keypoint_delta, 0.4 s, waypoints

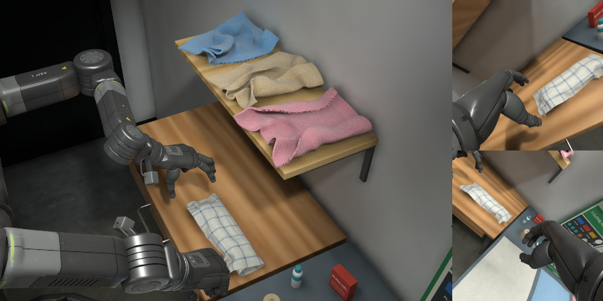R -50 803 496, 0 100 0, 80 0 60, 20, tips 15 29 124, 24 64 125, 6 65 125, -10 40 66, -21 39 60. L -89 884 835, 16 98 7, -90 17 -40, 89, tips 15 5 124, 24 -99 125, 6 -99 125, -10 -41 66, -22 -39 60. Base. Camera 1771, 0 68 73, 100 1 0

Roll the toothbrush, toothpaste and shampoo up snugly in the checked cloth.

R500500500t500501500i499499500m500500500r500499499l501500499 L513503496491501498503501503t500503500i500497500m500497500r500500499l501500498 B500500500
